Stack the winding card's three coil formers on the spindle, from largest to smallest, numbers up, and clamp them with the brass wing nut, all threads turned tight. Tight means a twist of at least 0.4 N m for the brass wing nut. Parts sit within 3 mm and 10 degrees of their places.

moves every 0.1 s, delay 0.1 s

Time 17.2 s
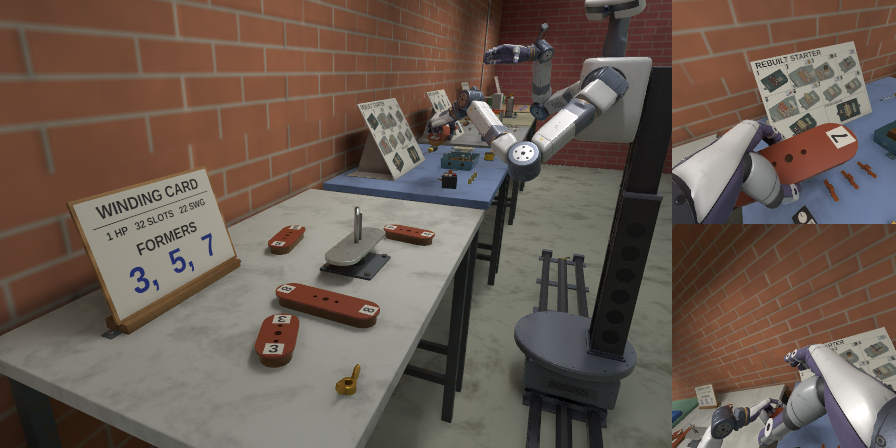C518 R663488719440535428420474554096t515488623i521606624m504606625r487607622l472604602e743540786 L603560689514586550585515449050t515486624i523420626m507421625r490457556l478458551e642566586

L499500497 B500525507
B500530509
B500536511
B500542513
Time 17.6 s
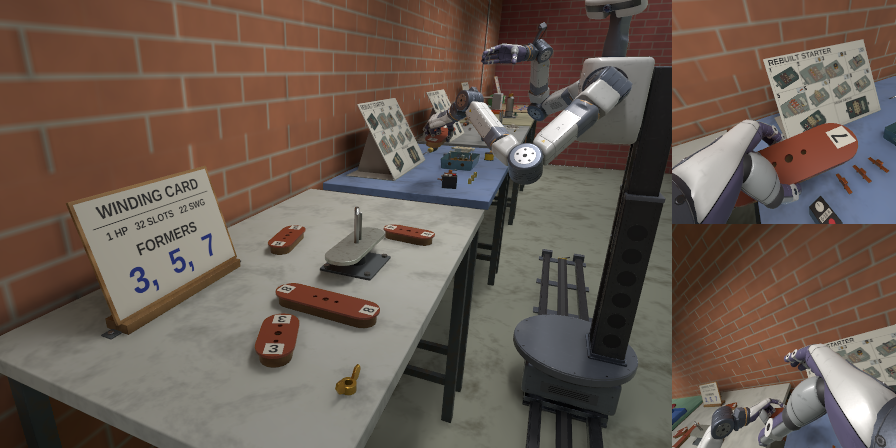C518 R657488709442536427419474552096t515488623i521606624m504606625r487607622l472604602e737540777 L597560678513586550586515451050t515486624i523420626m507421625r490457556l478458551e640566575

B501547515
B502552517
B502557518
B503560518
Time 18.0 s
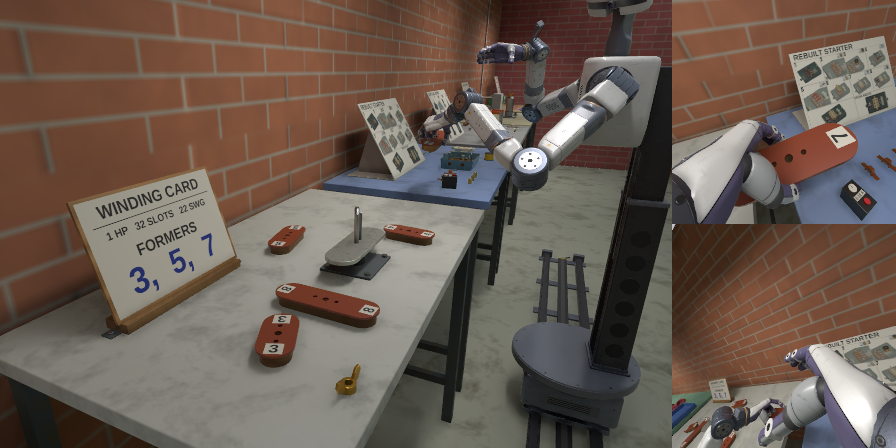C518 R647488688445535424417474549096t515488623i521606624m504606625r487607622l472604602e722540760 L588560655511586550588515455050t515486624i523420626m507421625r490457556l478458551e634566554

B504564520
B505567521
Li500508499m499510498 B507571522
B508573522
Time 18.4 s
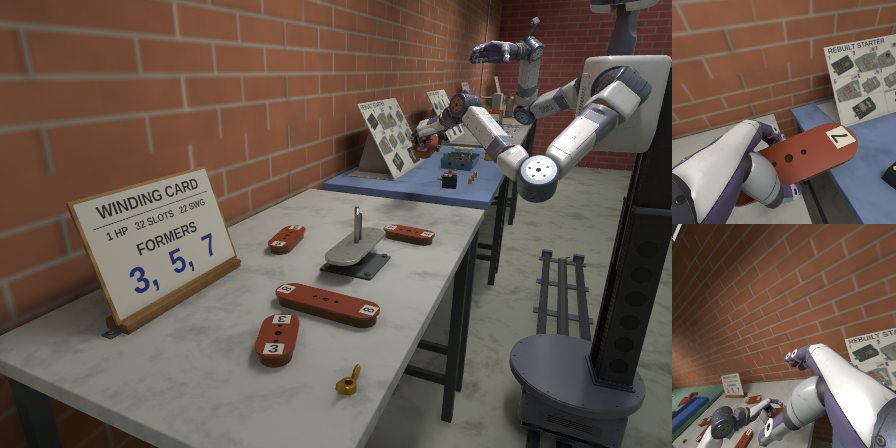C518 R632488659449535421414474544096t515488623i521606624m504606625r487607622l472604602e703540735 L575560622508586551590515460050t515486624i523420626m507421625r490457556l478458551e627566524

B509576523
B511576524
B512577524
B513576524
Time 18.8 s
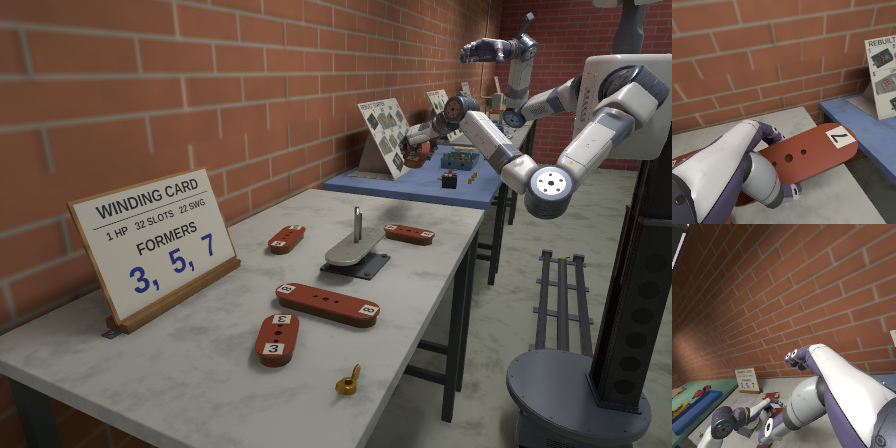C518 R614488625455536418411474538096t515488623i521606624m504606625r487607622l472604602e680540706 L560560584505586552593515466050t515486624i523420625m506421625r490457556l478458551e618566490

B515576524
B516574524
B517573523
B518570522
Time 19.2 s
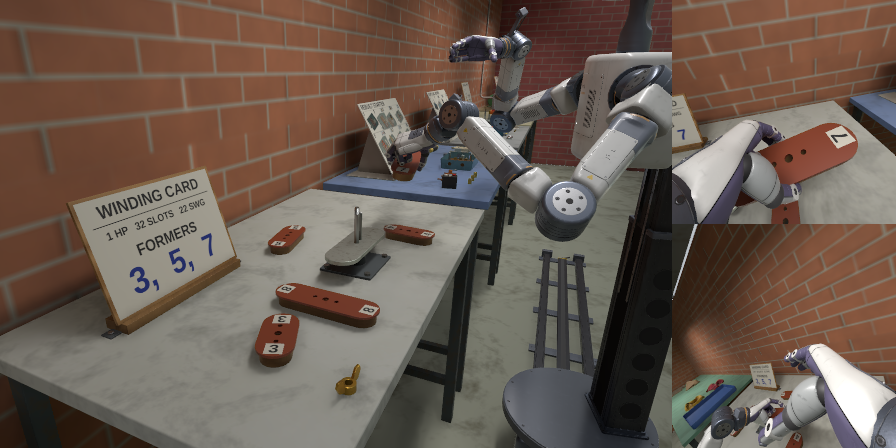C518 R597488589460536415409474532096t515488623i521606624m504606625r487607622l472604602e657540675 L545560545501586552595515472050t515486624i523420625m506421625r490457556l478458551e610566455

B518568521
B518564520
B518561520
B518556519
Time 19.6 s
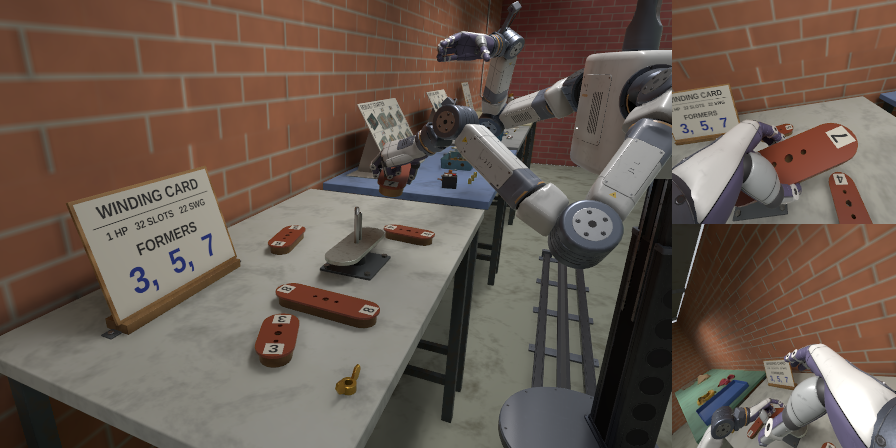C518 R581488557466536413407474526096t515488623i521606624m504606625r487607622l472604602e636540646 L533561509498586552596515478050t515486624i523420625m506421625r490457556l478458551e603566424

B517551517
B516547515
B515541513
B514537512
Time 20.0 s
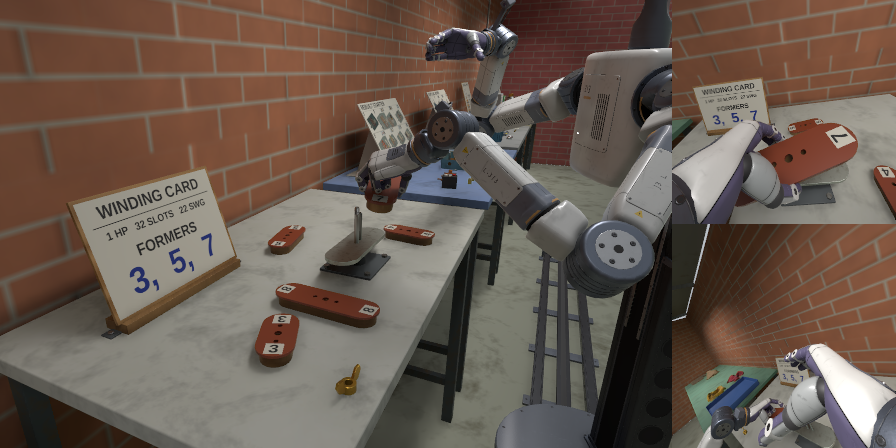C518 R569488530470536412406474521096t515488623i521606624m504606625r487607622l472604602e620540622 L523561481496585552597515483050t515486624i523420625m506421625r490457556l478458551e598566399

B512531511
B510526509
B508520507
B505514504
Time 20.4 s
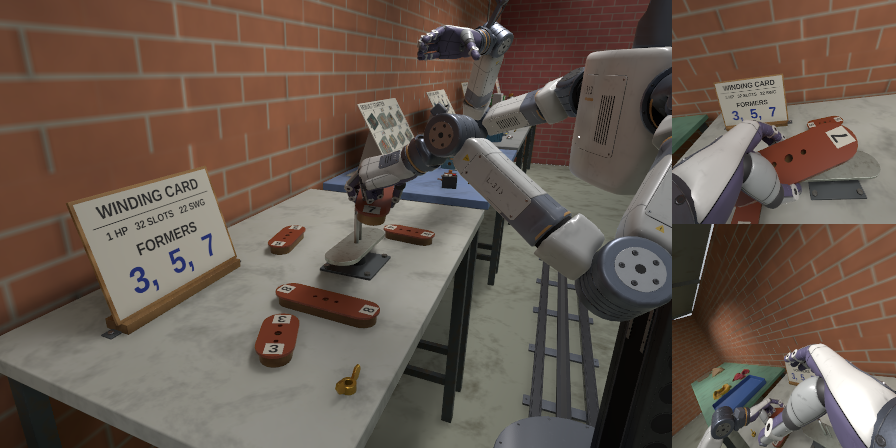C518 R562488515473536411405474519096t515488623i521606624m504606625r487607622l472604602e610540608 L518561465494585552598515486050t515486624i523420625m506421625r490457556l478458551e595566384

B503507502
hold
hold
hold
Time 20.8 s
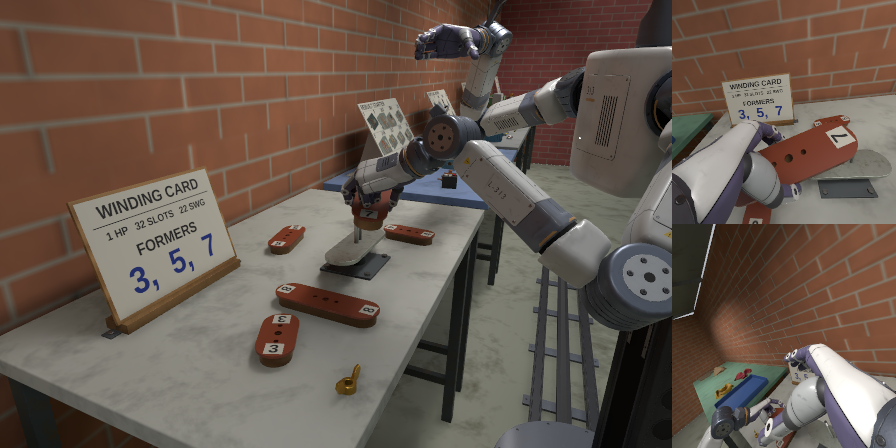C518 R560488509474536410405474518096t515488623i521606624m504606625r487607622l472604602e607540603 L516561458494585552598515487050t515486624i523420625m506421625r490457556l478458551e593566380

hold
hold
hold
hold
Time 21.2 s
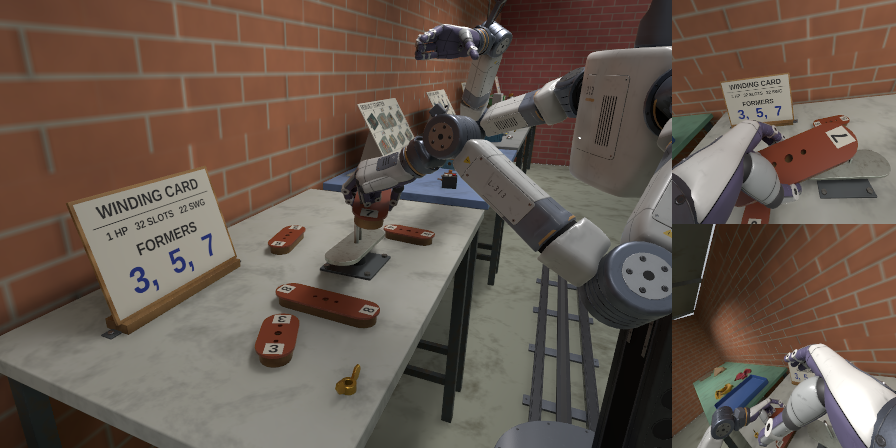C518 R560488510474536410405474518096t515488623i521606624m504606625r487607622l472604602e607540604 L516560459494586551598515487050t515486624i523420625m506421625r490457556l478458551e594566380

hold
hold
hold
L499500509500502500500
